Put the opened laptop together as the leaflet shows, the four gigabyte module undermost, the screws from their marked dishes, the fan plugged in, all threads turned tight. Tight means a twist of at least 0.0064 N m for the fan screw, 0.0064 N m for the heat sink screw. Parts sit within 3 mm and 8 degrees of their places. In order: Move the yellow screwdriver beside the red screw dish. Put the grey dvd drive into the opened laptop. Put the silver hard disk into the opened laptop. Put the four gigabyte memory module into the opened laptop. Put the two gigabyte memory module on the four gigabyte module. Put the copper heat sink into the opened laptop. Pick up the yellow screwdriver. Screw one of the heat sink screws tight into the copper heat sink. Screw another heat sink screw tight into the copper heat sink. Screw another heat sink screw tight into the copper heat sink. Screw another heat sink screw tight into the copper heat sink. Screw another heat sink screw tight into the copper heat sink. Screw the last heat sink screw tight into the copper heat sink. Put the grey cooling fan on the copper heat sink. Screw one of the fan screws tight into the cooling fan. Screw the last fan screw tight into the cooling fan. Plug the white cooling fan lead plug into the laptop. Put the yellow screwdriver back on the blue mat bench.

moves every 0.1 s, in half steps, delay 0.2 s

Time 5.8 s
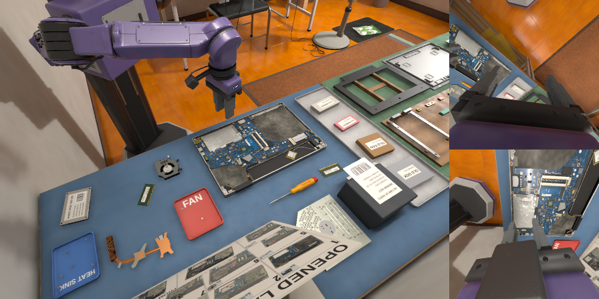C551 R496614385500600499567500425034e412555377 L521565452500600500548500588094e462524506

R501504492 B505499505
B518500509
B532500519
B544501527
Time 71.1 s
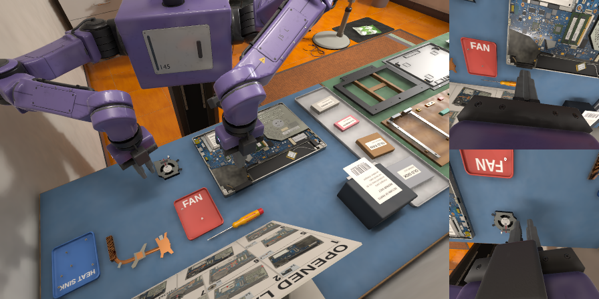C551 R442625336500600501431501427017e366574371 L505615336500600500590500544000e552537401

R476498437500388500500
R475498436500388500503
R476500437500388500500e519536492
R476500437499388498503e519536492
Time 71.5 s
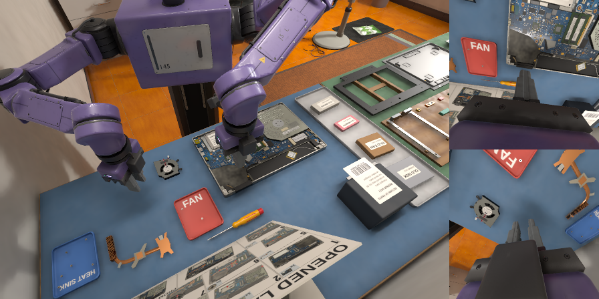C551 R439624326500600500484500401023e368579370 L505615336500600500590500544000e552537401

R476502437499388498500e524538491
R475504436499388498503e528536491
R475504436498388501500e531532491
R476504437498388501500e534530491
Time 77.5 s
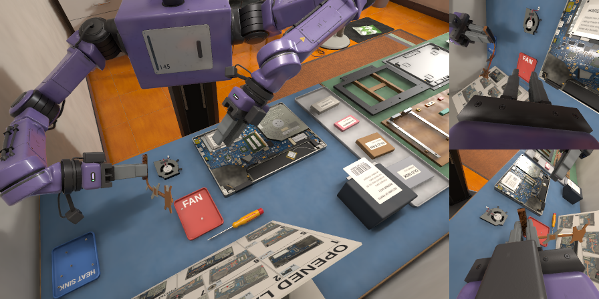C551 R449608331576547544565446446012e362600376 L493602343439572466562570537024e582552424

R543438593599508460500 L467484513481498543500
R541440587596500463500 L468488508484498538500
R536444581587496465500 L470492504486498531500
R528456565570494473500 L474496500489498521500
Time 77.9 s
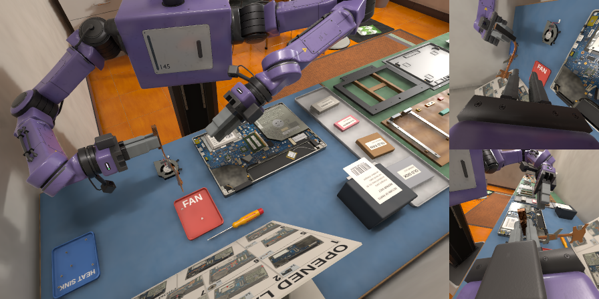C551 R456599346587506550549468419012e355606383 L488599346424550458541587528024e588562429

R520468548552494479500 L479498499493500513500
R512480529530494486500 L486500498
R506490513517496492500
hold
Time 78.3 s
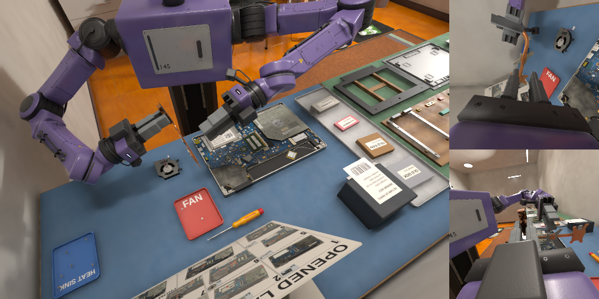C551 R461591357584472547548496412012e353612388 L484598346419536454528593523024e589566428

hold
hold
L491504495
L480508488
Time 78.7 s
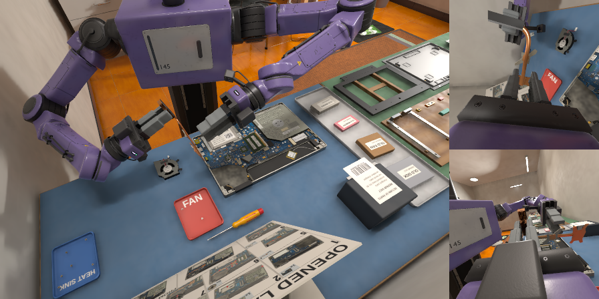C551 R462590359582466546549500413012e354614389 L483598346418534454527594522024e589567428

L471512482
R500500500 L468514482
L472512484502498499500
L476510486
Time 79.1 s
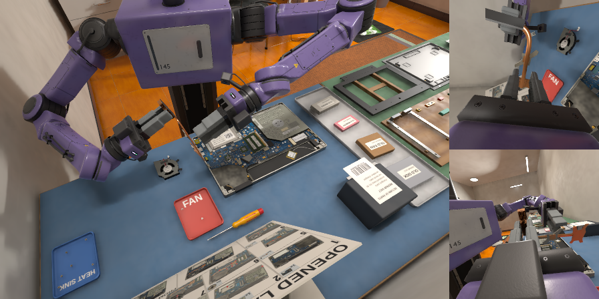C551 R462590359582466546549500413012e354614389 L480599344418535454527594522024e587566425

hold
L491504495500500500500
hold
hold
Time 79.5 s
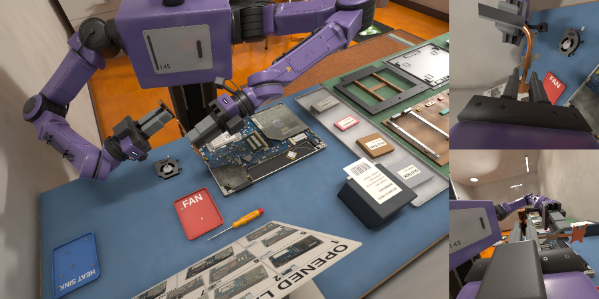C551 R462590359582466546549500413012e354614389 L476601342419535454528593523024e584562420

hold
hold
R500498503499500498492 L500500500500500500492
hold
L500500500500500500492
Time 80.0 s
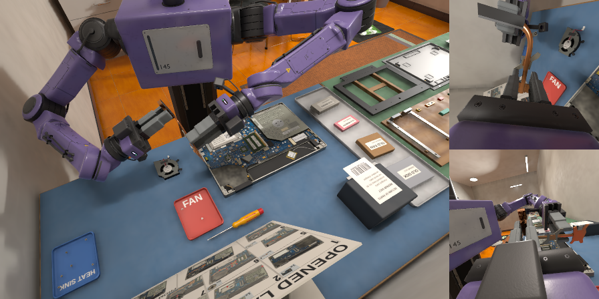C551 R462590359582466546549500413012e354613389 L476601342418535454527594522024e584563419

hold
R500500500 L498500501500500500496
hold
L498500501500500500497
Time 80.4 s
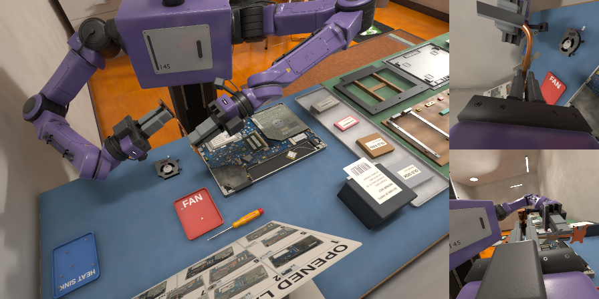C551 R462590359582466546549500413012e354614389 L476601342418535454527594522011e584563419

hold
R502500499501500502520
hold
R500500500
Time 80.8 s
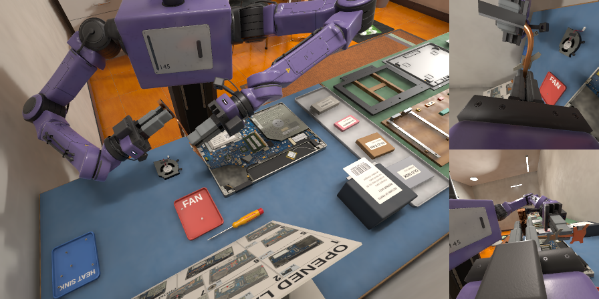C551 R462590359582466546549499413012e354614389 L476601342418535454527594523007e584563419

hold
R492502496
R479508489
R467514480 L508500504506498498500
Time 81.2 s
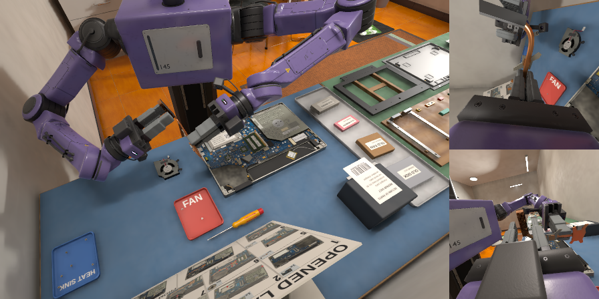C551 R462590359582466546549500413032e354613389 L476601342418535454527594523007e584562419

R460516478 L520502512518494496500
R468520472497500505500e497498502 L533510522535488493500
R481524466491500517500 L542520531555478489500e486426534
R504532453480500536500 L546530535572470484500e471404531
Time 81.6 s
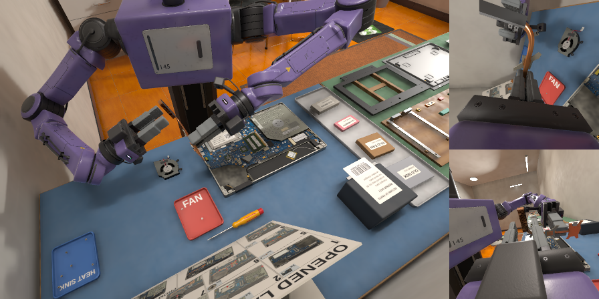C551 R458591357582466546549500413032e352613390 L477601342419537454528593525007e584561420

R524540440467500559500 L547538534581460480500e453390524
R535548432457500575500 L550542534584452477500
R536550429450500588500 L550544534583444473500
R524550430446500593500 L550546534579440471500
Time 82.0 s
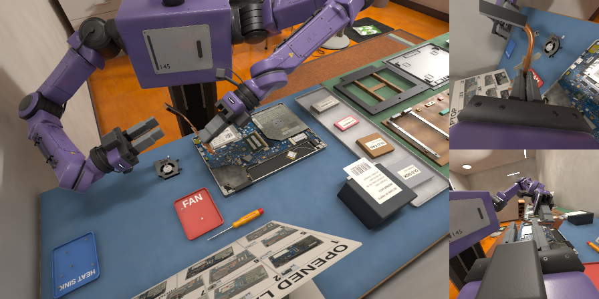C551 R457596351586482548549500413032e354610387 L483605347428556459528578556007e581549425

R510548436446502596500 L548546536575436469500
R493546439444502597500e544396453 L547548534570432466500
R475542443444502597500e543402464 L546548535566428464500e375414487
R458538449444502597500e539406472 L544550534559426461500e366428478
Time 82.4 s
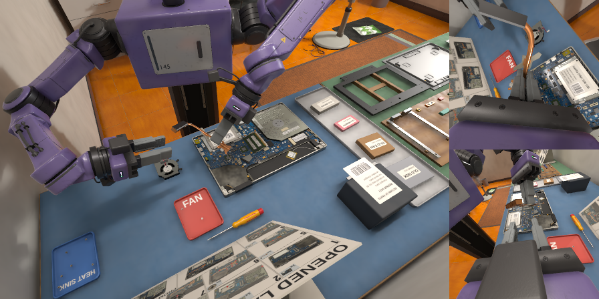C551 R462604340581535547550500413032e361596376 L490612353448580470514542589007e568531426

R440534456444502597500e534408481 L544554534553424458500e359444473
R425530463445502595500e525414490 L542558533545426457500e356458469
R414526468447500590500e516424498 L538562529538430457500
R415520476453500580500 L530560525528442465500
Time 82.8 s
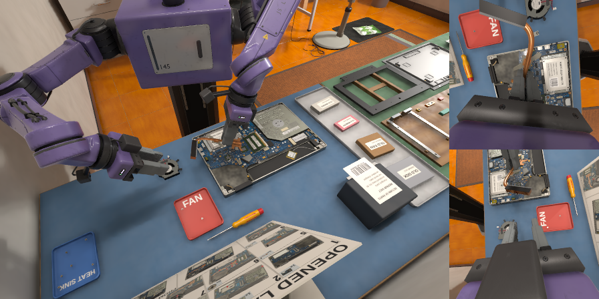C551 R457610333551581530549501413032e367581371 L497620358475596485483510598007e548519423

R426514484464500564500 L521554517519460475500
R447508491476500544500 L510548510
R469504496 L505540503
L501530502
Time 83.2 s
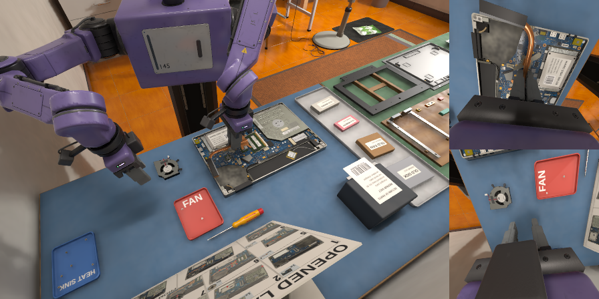C551 R444614328511599506549500413032e369570370 L502629362497600499452500588007e529516417

hold
R498500501
hold
hold
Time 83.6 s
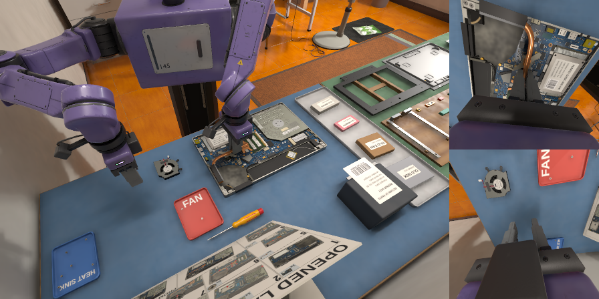C551 R440615328500600500549500413032e369568371 L503635362500600500449500586007e526517414

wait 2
L501504502499496498500
L503510500497494500500
L503512500497494500500e478502502
L503514500e477502500
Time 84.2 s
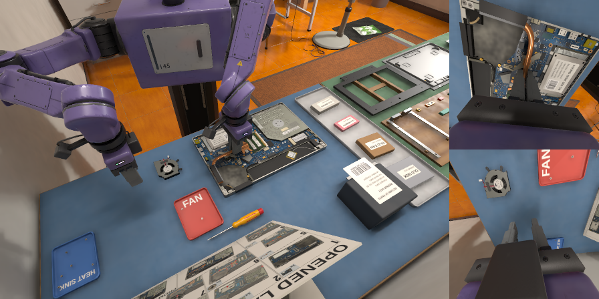C551 R440615328500600501549501413032e369568371 L503635362500600500449500586007e525517414

L500510500e480502500
L500508500e488502497
L500508500e493502495
L500508500e498504494
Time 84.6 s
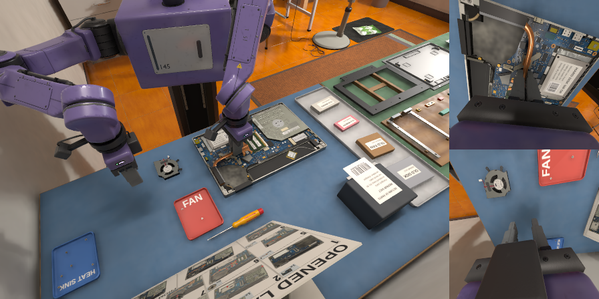C551 R440615328500600501549501413032e369568371 L503637362500600499447501585007e522518414

L500510500e498504494
L500512500e498506491
L500516500e497506490
L500520500e497508487
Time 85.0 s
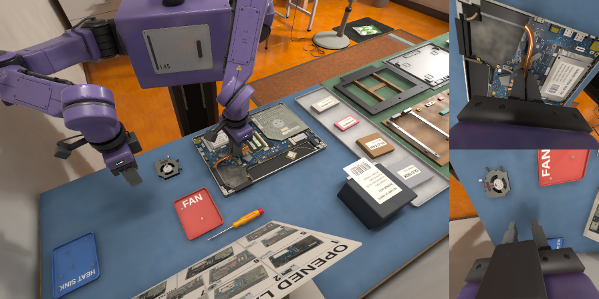C551 R440614328500600501549501413032e369568371 L503638362500600499447501585007e521518413

L500522500e497508487
Le497508490
hold
hold
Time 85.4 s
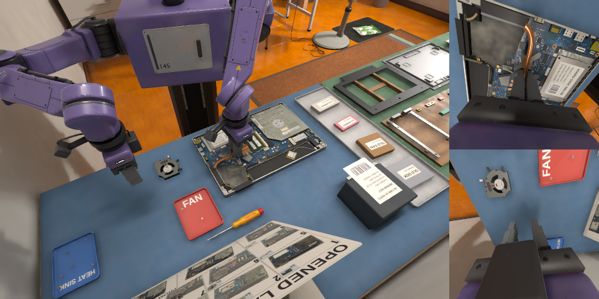C551 R440614328500600500549500413032e369568371 L503638362500600498447502585008e521518412

hold
hold
L501524502
L501528502
L501528502
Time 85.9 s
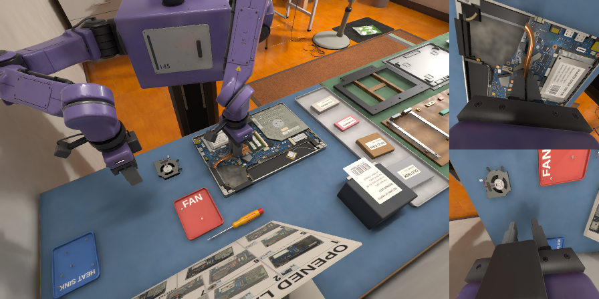C551 R440614328500600500549500413032e369568371 L503639362500600498447502585007e521518412

hold
R502502496500500500500
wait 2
L501512502
L501498502500500500503
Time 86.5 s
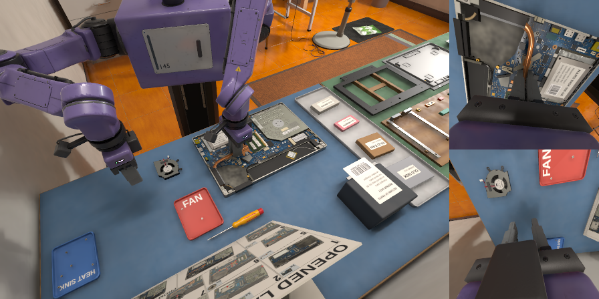C551 R440614328500600500549500413032e369568371 L503639362500600499447501584007e521519412

L501494502
hold
L501490502
L498488501
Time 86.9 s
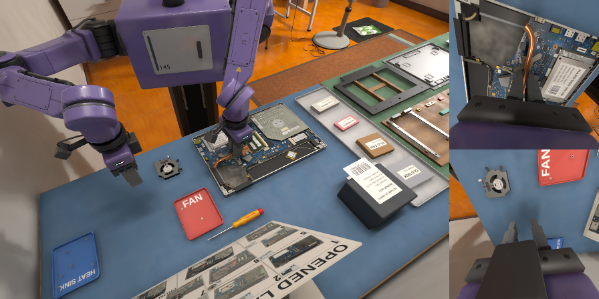C551 R440615327500600501549500413032e369568371 L503639362500600499447501584011e521518413

L500486500
L499486498500500500496
L499488498503498500500
L499490498
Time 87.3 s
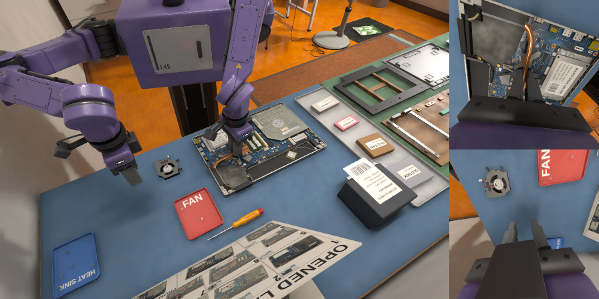C551 R440614328500600500549500413032e369568371 L503637363500600499447501585010e521518414

L499494498503500500497
L499500498
L500506500
L500508500
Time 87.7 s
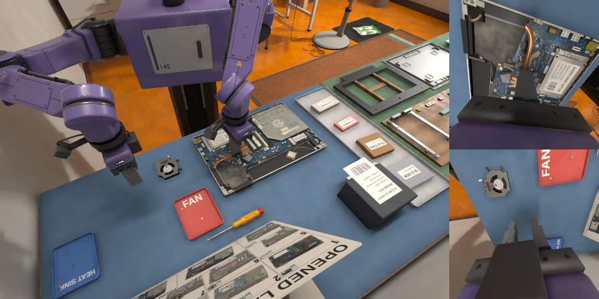C551 R440614328500600500549500413032e369568371 L503635362500600500446500584000e522517415

L501510502
L500512500
L500514500e504506489
L500514500
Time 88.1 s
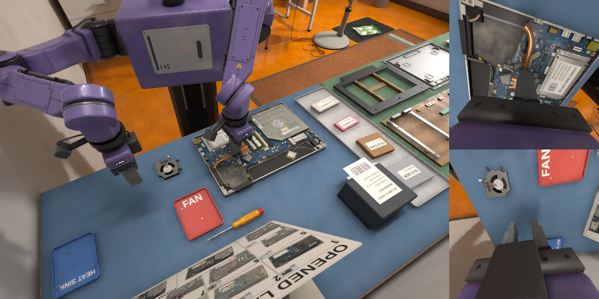C551 R440614328500600500549500413032e369568371 L503637362500600500446500584000e521518414

L500514500
L502516499
hold
hold
